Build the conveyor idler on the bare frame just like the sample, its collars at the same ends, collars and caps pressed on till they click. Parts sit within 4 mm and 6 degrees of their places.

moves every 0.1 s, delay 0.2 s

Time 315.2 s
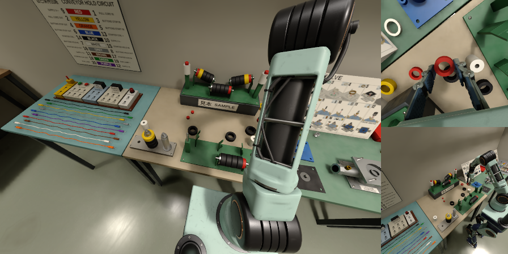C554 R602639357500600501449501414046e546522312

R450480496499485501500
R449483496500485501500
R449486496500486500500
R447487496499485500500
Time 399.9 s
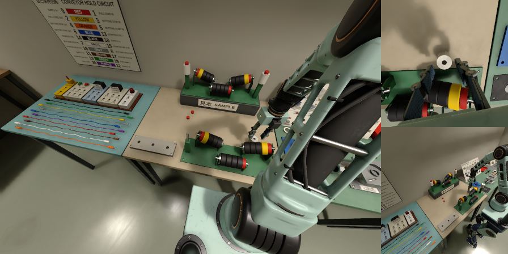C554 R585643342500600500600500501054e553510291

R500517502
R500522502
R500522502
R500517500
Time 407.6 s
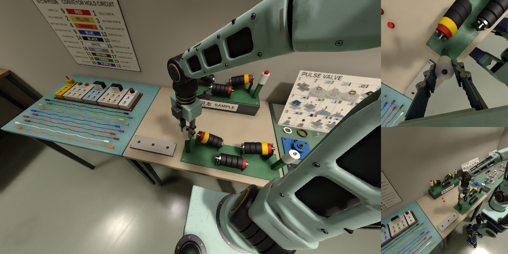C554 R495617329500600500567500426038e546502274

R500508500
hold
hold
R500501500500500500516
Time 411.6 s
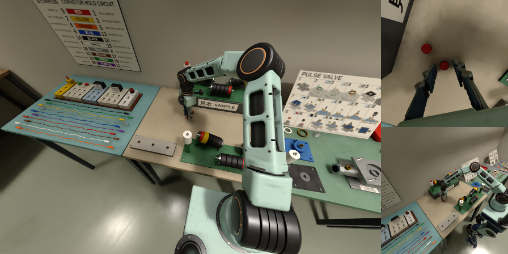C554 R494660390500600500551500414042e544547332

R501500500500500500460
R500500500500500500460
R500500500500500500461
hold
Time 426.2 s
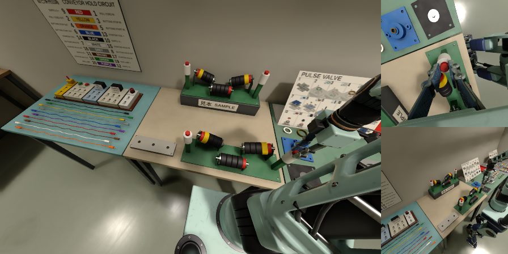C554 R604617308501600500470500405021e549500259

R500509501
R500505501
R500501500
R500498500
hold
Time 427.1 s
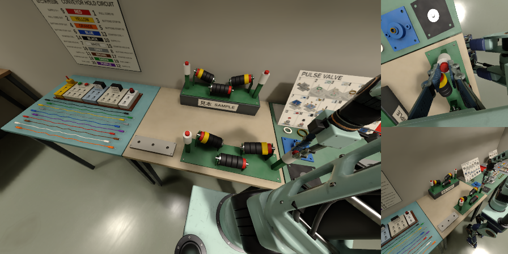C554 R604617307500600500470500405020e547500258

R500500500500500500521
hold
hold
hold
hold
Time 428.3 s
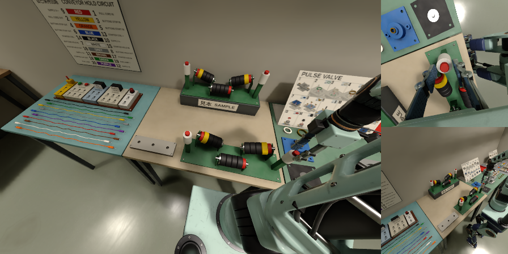C554 R604617307500600500470500405042e548500258

Re504500496
hold
hold
Re507501494
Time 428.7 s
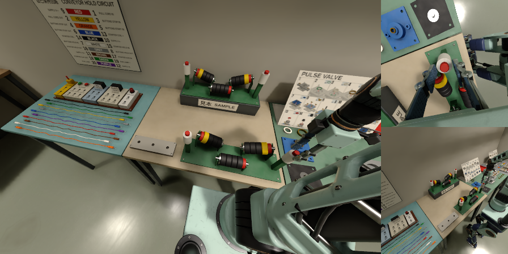C554 R604617307500600500470500405042e549500257

hold
R501496499e502500495
R499487501e485499506
R498479498e462499526
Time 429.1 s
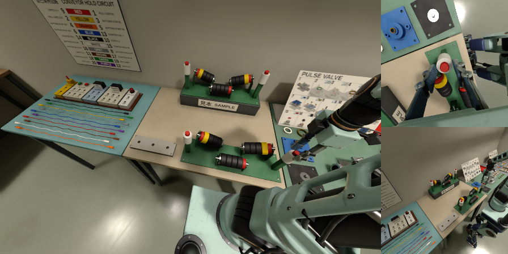C554 R604617307500600500469500405042e551501255

R495474496e448502539
R492470497500500500500e451505533
R488469492e454509527
R482467489500500501500e452512521
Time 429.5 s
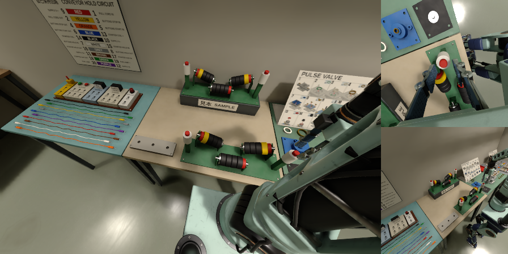C554 R603609306500600500470500405042e536500264

R479471488e459512513
R482479489e471509506
R490489492
R496496496
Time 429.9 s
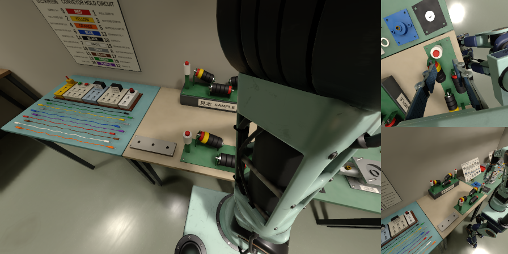C554 R596595303501600501470501405042e516505273

hold
hold
hold
hold
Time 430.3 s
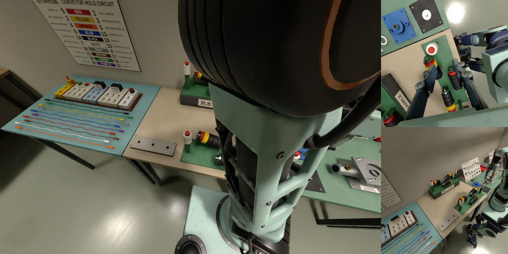C554 R593592301500600500470500405042e511507274

hold
hold
hold
hold
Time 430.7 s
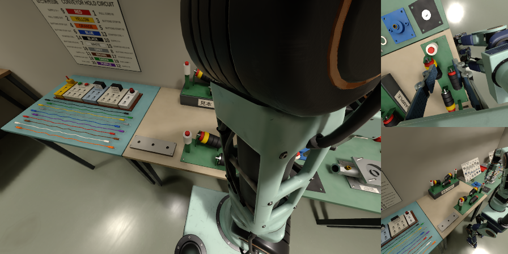C554 R594592300500600500470500405042e511506274

hold
hold
hold
hold
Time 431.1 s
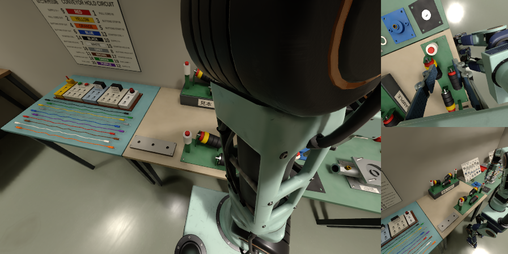C554 R594592300500600500470500405042e511506274

done
